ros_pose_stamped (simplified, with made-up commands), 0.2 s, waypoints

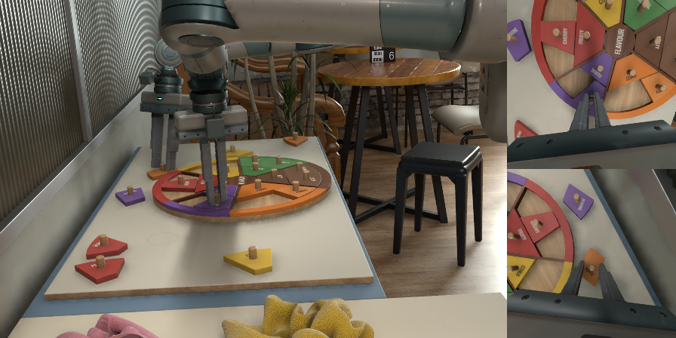R 821 -160 798, 7 22 -97, 94 -33 -1, 35. L 606 62 809, 0 0 -100, -85 -53 0, 12. Base. Camera 192 1117 1198, 29 -91 -29, -96 -29 -6
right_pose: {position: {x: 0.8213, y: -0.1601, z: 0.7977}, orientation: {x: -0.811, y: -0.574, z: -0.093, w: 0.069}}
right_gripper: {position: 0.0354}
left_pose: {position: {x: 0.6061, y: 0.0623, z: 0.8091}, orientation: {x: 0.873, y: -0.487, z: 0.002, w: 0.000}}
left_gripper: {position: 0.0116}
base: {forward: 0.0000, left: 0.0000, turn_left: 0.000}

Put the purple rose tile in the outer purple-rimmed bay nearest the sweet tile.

right_pose: {position: {x: 0.8216, y: -0.1598, z: 0.7984}, orientation: {x: -0.811, y: -0.574, z: -0.093, w: 0.069}}
right_gripper: {position: 0.0004}
left_pose: {position: {x: 0.6059, y: 0.0625, z: 0.8083}, orientation: {x: 0.875, y: -0.484, z: 0.002, w: 0.000}}
left_gripper: {position: 0.0356}
